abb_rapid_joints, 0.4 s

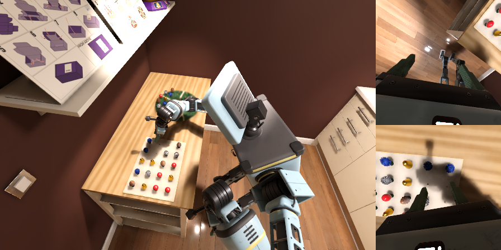R joints 85 46 -45 110 -122 104 -132, 551 -276 951, 35 -2 -94, -2 -100 2, 56. L joints 143 63 -84 125 117 -106 67, 364 278 1104, 1 0 -100, 0 -100 0, 110. Torso joints 401. Base. Camera 499 458 1837, -14 -66 -73, -98 18 3
T_ROB_R: MoveAbsJ [85.5,45.9,-45.5,110.3,-122.1,103.5,-132.2], vmax, fine, tool0;
T_ROB_R: g_MoveTo 56.0;
T_ROB_L: MoveAbsJ [142.9,63.0,-83.6,125.2,116.9,-106.2,66.8], vmax, fine, tool0;
T_ROB_L: g_MoveTo 110.0;
Set_torso [400.7];
Set_base [0.0,0.0,0.0];

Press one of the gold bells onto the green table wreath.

T_ROB_R: MoveAbsJ [92.3,34.2,-55.4,102.3,-123.1,99.4,-134.9], vmax, fine, tool0;
T_ROB_L: MoveAbsJ [143.1,63.0,-83.5,125.1,117.1,-106.4,66.8], vmax, fine, tool0;
Set_torso [399.7];
